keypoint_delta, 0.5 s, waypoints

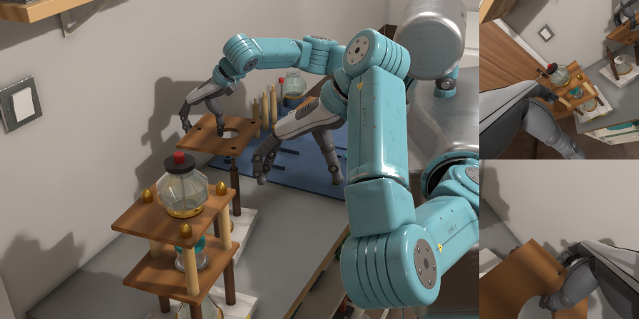R -122 632 1261, 0 100 0, -94 0 34, 65, tips 15 5 125, 23 85 126, 6 85 125. L 68 477 776, 0 100 0, 99 0 -16, 96, tips 15 12 123, 21 -106 124, 4 -106 125. Base. Camera 878, -3 50 87, 100 6 0

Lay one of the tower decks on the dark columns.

R455510415486500508511500491t501527497i499487499m499486497 L500500500 B500500500
